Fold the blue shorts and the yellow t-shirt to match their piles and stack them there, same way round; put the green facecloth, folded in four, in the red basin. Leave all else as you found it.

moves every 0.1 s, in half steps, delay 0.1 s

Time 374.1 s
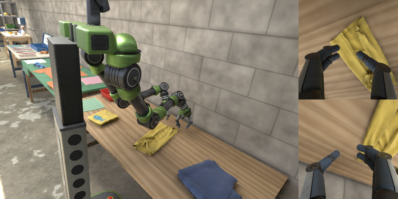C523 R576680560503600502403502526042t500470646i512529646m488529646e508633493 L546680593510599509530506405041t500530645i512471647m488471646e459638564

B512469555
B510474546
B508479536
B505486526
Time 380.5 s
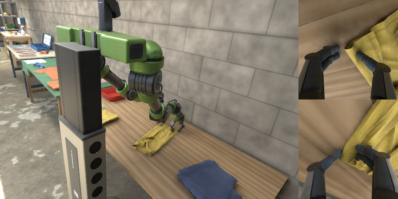C523 R570708586493600499401493490031t500476644i512524646m488524645e523631506 L538707610502600495532494405037t500527645i512472646m488473646e471626573

R497504495t500516494i500484496m500485496 Lt500486495m500513497
Rt500506498i500492498m500492498 L499500492t500497501i500504500m500504500
R497502495t500498503i500500502m500499501 L499498492t500503504i500499502m500499502
R495504495t500490505i500506503m500505503 L499502492t500505504
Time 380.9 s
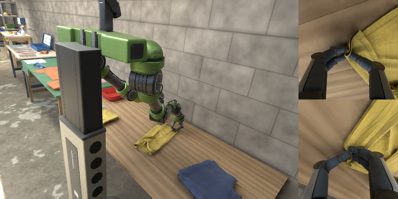C523 R570708586493600499401493490000t500495638i512508642m488510642e523632506 L538708609502600494532494405004t500509639i512488643m488488643e471627572

Rt500485507i500511505m500510505 L499504492t500506503i500497502m500497502
R495506495t500487506 L500506490t500507503i500496501m500497501
R495508495t500493503i500511504m500510504 L500506490t500509504i500495502m500496502
Ri500506503m500506503 L500506490t500506503i500497501
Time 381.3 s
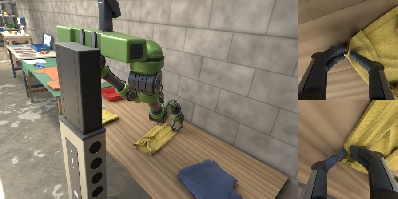C523 R569708586493600499401493490012t500483644i512513644m488513645e523632506 L538708608502600495532494405010t500512642i512485645m488485645e471627572

R495512495t500502500i500500501m500500501 L500506490t500507503i500498502m500498502
R495510495t500507498i500495499m500495499 L500508490t500504502i500501501m500501501
Rt500514494i500490497m500490497 L500508490t500497499i500504499m500504499
R495508495t500520490i500485494m500484494 L500508490t500489495i500510496m500510496
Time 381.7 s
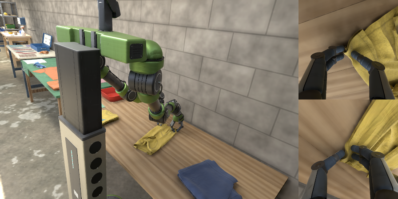C523 R569708585493600499401493490014t500483645i512515645m488515645e523632506 L539707608502600495532494406016t500515644i512482646m488482646e471627572

Rt500516492i500487495 L502506488t500481491i500516493m500516493
R497504495t500512494i500490496m500489496 L502504490t500480490i500516493m500516493
R497506495 L501502492t500484492i500514494m500514494
Rt500514493i500489496m500487495 L499502492i500514494
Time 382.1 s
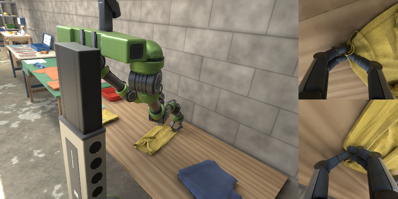C523 R568708585493600499401493490000t500494640i512507642m488508643e523632506 L539708607502600494532494405000t500506640i512491643m488491643e471628571

Rt500516492i500487495m500486494 Lt500485492i500515494m500514494
R497506495500500500500m500485494 L499504494
Rt500517491i500487494 Lm500515494
R497508495t500516491 L501506496i500515493
Rt500516492i500488495m500486494 Lt500484492
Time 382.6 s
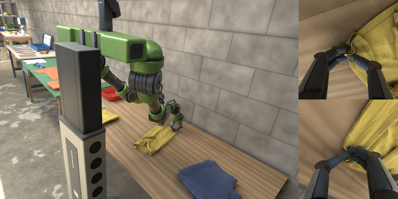C523 R568708585493600499401493490000t500494641i512506643m488507643e522633505 L539708606502600495532494405000t500505640i512491644m488491643e470629570

Rt500515492
Rt500514493i500489495m500487495 Lt500485492
Rt500516492i500488495m500486494 Li500516493
Rt500517490i500486493m500485493 L499506496t500484491m500516493
Rt500518490m500484493
R499508496
hold
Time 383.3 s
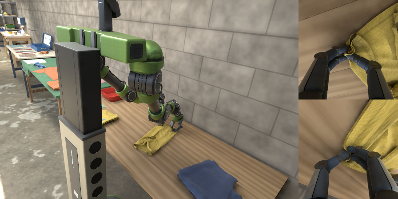C523 R568708585493600500401493490000t500494641i512505643m488507644e522633506 L539708606502600495532494405000t500504640i512491644m488491644e471628571

R499506496
hold
hold
R499508496
L499504496
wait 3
R497502495 L499500496502500498500
R497494493502498498500 L499496496505500497500
R495482493502496498500 L499488494509500495500
R493470491505494497500 L499478492511500494500
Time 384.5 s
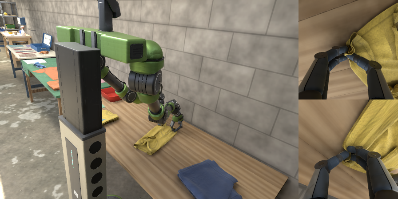C523 R568708585493600500401493490000t500494641i512505643m488507644e522633505 L539708606503600495532495405000t500504640i512491644m488492644e470630570

R492456489507494497500 L496468489516500490500
R490448486507492495500 L494460489518502487500t500483491
R488440484509490495500t500518490 L490454486521502485500
R485436481509488495500 L490448484523502483500i500516492
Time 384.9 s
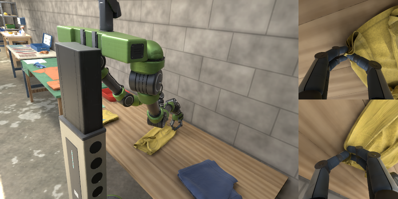C523 R567703584495600502401495487000t500494641i512505643m488507644e520637500 L539704605507600502532500405000t500504640i512491644m488492644e465636564

R483434477511486496500 L487444478525504482500i500517492m500516492
R478434470511486496500 L486442474527504480500t500483490m500517492
R475436464511484494500i500485493 L483442469529504480500
R472440459511482496500 L481444467527506480500
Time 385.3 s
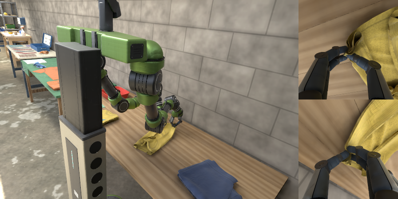C523 R565693581497600507402499480000t500494641i512506643m488507644e517642493 L538696603517597515531509405000t500504641i512491644m488492644e457644556

R467446452511482496500 L477446464527506480500
R464448446511480496500 L474448460525508480500
R459452439509480495500m500483492 L469448451525510480500
R456454434509480495500 L463450442527512482500
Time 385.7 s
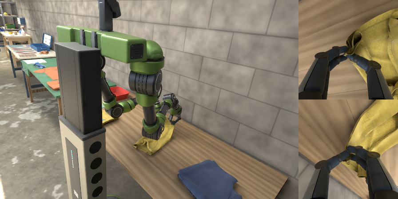C523 R561684575499599513404503471000t500494641i512505644m488507644e513648484 L535688598527592528529520407000t500504641i512491645m488492644e447650547

R453456428509480495500 L454450432529514482500
R451460426511480496500 L449452423529514484500
R449466423511480496500 L444456418528516486500
R447472423511480496500 L442460416526516488500
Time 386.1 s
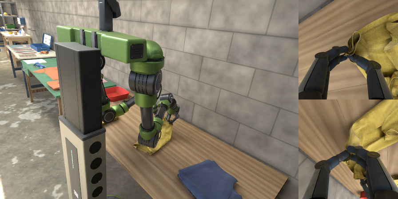C523 R554677565500598518408507461000t500494641i512505644m488507644e508652472 L529680589538584539526531408000t500504641i512491645m488492644e436654536

R449480423509478495500 L442466416524516492500
R449486425509478495500 L442474416521516495500
R451496428509480493500 L444482418518516501500
R450502430509480493500 L446492421516516504500
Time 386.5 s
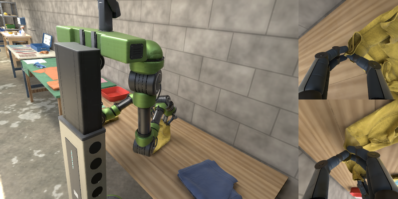C523 R546674553500597523413512451000t500494641i512505644m488507644e503655457 L521674577546576546520542411000t500504641i512491645m488492644e422656527

R451512428509480491500 L447502423513516506500
R451518428509480491500 L447510423511516508500
R451524428509480491500 L447520423509516507500
R451528428509482491500 L447526423509516507500
